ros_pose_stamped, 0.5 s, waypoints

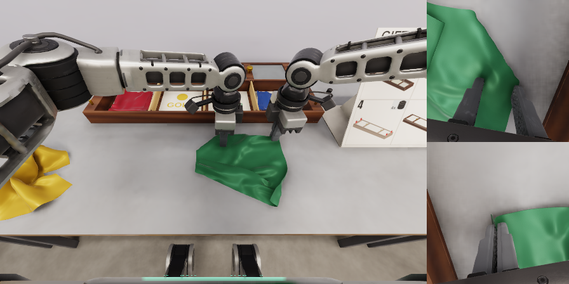R 436 -182 25, 0 0 -100, -100 -9 0, 2. L 440 -30 15, 0 0 -100, 100 -4 0, 36. Base. Head 0 52. Camera 115 0 408, 61 0 -79, 0 -100 0
right_pose: {position: {x: 0.4363, y: -0.1823, z: 0.0252}, orientation: {x: 0.739, y: -0.674, z: 0.001, w: 0.000}}
right_gripper: {position: 0.0020}
left_pose: {position: {x: 0.4396, y: -0.0296, z: 0.0149}, orientation: {x: -0.719, y: -0.694, z: 0.001, w: 0.000}}
left_gripper: {position: 0.0359}
base: {forward: 0.0000, left: 0.0000, turn_left: 0.000}
head: {pan: 0.000, tilt: 0.909}

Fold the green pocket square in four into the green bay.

right_pose: {position: {x: 0.4361, y: -0.1821, z: 0.0247}, orientation: {x: 0.743, y: -0.669, z: 0.002, w: 0.001}}
right_gripper: {position: 0.0015}
left_pose: {position: {x: 0.4396, y: -0.0296, z: 0.0109}, orientation: {x: -0.716, y: -0.698, z: -0.003, w: 0.000}}
left_gripper: {position: 0.0298}
base: {forward: 0.0000, left: -0.0001, turn_left: 0.000}
